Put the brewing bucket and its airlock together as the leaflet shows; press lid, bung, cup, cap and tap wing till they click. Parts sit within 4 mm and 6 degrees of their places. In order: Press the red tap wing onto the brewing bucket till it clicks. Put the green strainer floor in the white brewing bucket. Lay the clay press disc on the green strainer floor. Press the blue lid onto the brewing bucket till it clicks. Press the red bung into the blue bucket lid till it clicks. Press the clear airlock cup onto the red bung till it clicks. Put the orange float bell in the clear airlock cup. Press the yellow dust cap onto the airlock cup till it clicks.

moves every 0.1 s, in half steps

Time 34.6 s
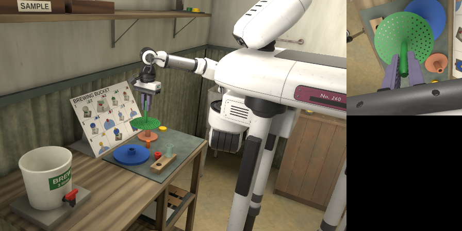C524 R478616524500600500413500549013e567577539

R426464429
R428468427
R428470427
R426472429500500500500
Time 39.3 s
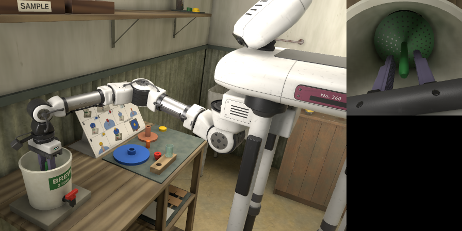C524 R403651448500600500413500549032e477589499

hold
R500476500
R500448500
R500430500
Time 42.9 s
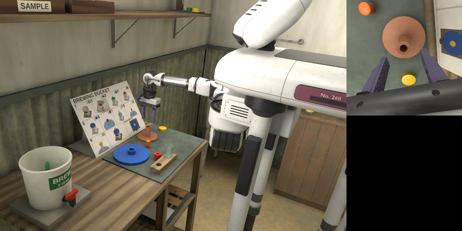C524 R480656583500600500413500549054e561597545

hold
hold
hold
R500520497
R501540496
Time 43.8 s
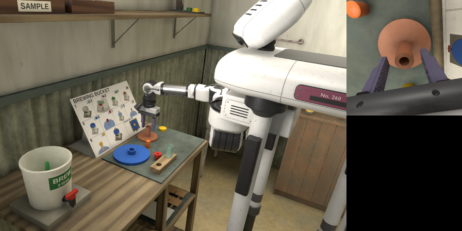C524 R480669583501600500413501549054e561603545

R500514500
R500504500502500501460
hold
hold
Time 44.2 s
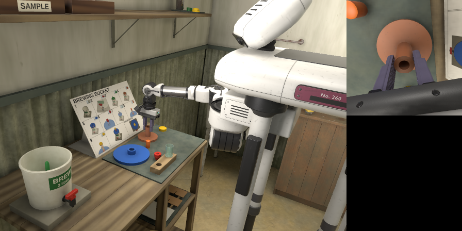C524 R480670583500600500413500548030e562604545

hold
hold
R498476499
R496452492
R486430473
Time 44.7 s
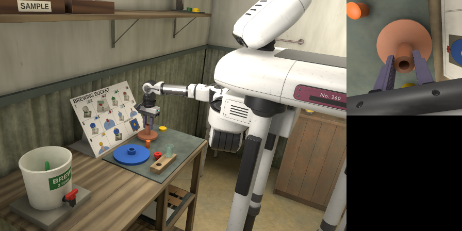C524 R480667583500600500413500549030e562601545

R472422452
R461424433
R456434424
R454442420
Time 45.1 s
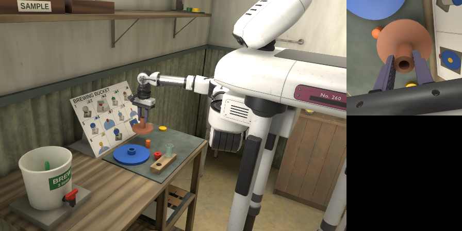C524 R474652571500600501413500549030e559593545

R452448419
R452452416
R450454415497500500500
R450456415
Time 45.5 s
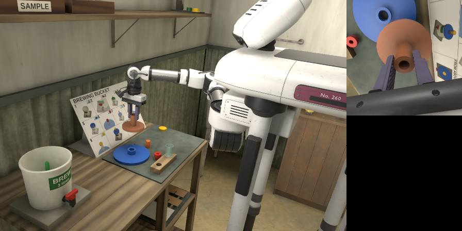C524 R462640551500600500413500549030e552587543

R450458412
R450460412
R449460413
R449462413
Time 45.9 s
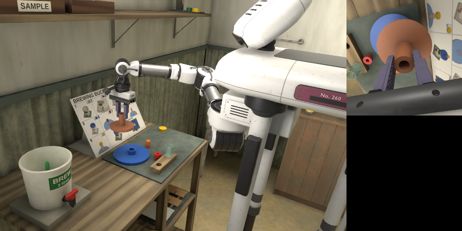C524 R453633535500600500413500549030e541581541

R449464410
R449466410500500500500
R449466410
R449468410
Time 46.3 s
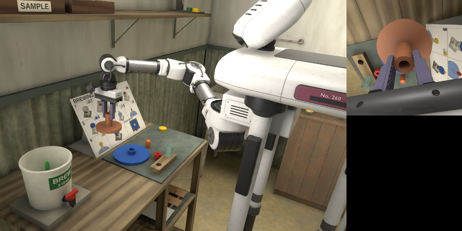C524 R440624513500600500413500549030e527576536

R449470410
R449472410
R449472410
R449472410
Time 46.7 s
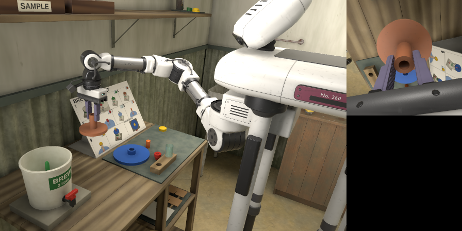C524 R429618493500600500413500549030e512572527

R447474409500500500500
R445476408
R447480409
R448482408
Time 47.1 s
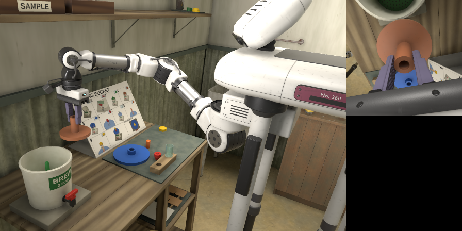C524 R417614474500600500413500549030e496570514

R447486406
R447490406
R449500413
R461514430
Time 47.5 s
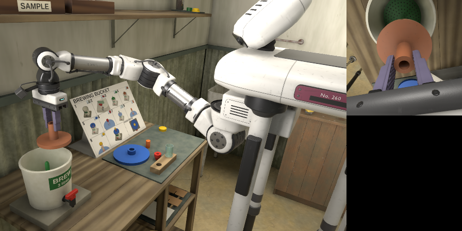C524 R406612454500600500413500549030e483571498

R473528453
R486536476
R495536493
R500522500
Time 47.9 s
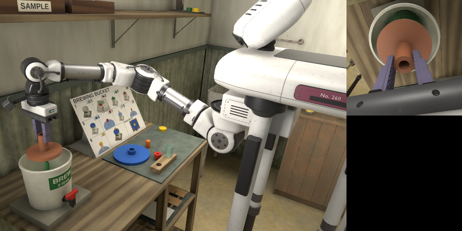C524 R402618447500600500413500549030e479574493

hold
hold
hold
R502514501
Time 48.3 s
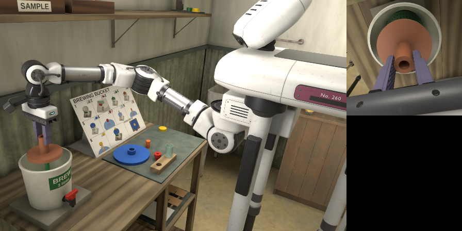C524 R402620447500600500413500549030e479575494

R503530502
R502536501
R500530500
R500528500
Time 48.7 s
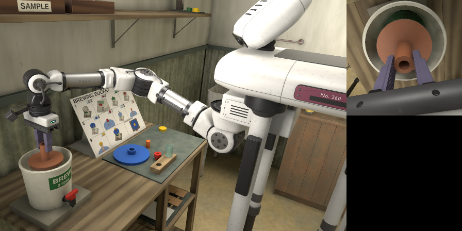C524 R403628447500600500413500549030e478578495

R502532501
R502550501
R500568500
R500576500
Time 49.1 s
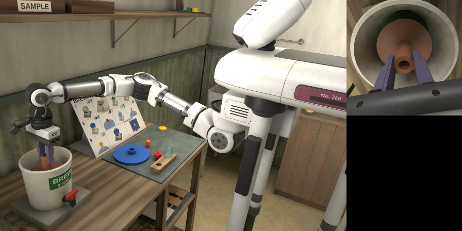C524 R403638448500600500413500549030e478583497

R500574500
R500558500
R503540500
R501526498
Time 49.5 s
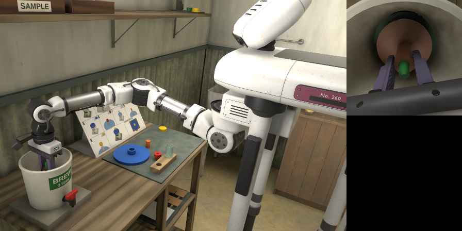C524 R403652447500600500413500549030e477589499

R500520500
R500510500
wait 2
R500502500500500500518
hold
